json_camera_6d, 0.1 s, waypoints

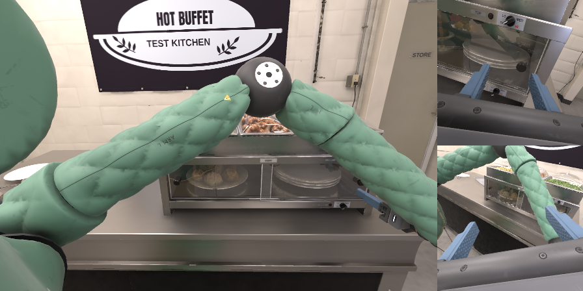R 355 103 102, -51 -16 85, 77 -52 36, 110. L 438 133 566, -19 -29 94, 98 -8 18, 64. Camera 453, -2 -95 -32
{"right": {"position": [0.355, 0.103, 0.102], "rotation": [-0.387, -0.836, -0.390, 0.772, -0.525, 0.360], "gripper": 0.110}, "left": {"position": [0.438, 0.133, 0.566], "rotation": [-0.019, -0.954, -0.299, 0.981, -0.075, 0.179], "gripper": 0.064}}

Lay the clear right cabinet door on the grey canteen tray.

{"right": {"position": [0.355, 0.103, 0.101], "rotation": [-0.388, -0.835, -0.390, 0.771, -0.526, 0.359], "gripper": 0.110}, "left": {"position": [0.448, 0.141, 0.573], "rotation": [-0.024, -0.947, -0.321, 0.981, -0.084, 0.176], "gripper": 0.064}}
